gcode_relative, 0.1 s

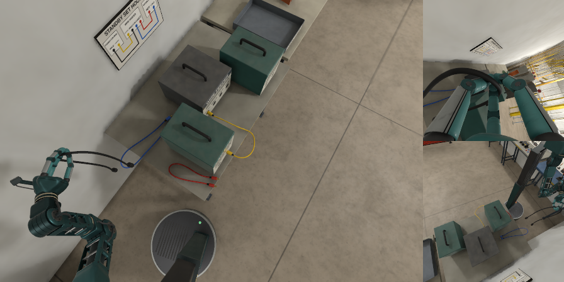R 400 -384 1381, 21 -97 -14, -83 -25 50, 0, tips 0 -6 154, 6 3 154, -5 3 155. Base. Camera -176 -372 2102, 11 -27 -96, -96 -29 -3

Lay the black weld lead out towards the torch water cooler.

G91 G1 X0.0 Y0.0 Z0.0 A0.0 B0.0 C0.0 S52.0
M100 (base) -31.8 -0.7 2.9
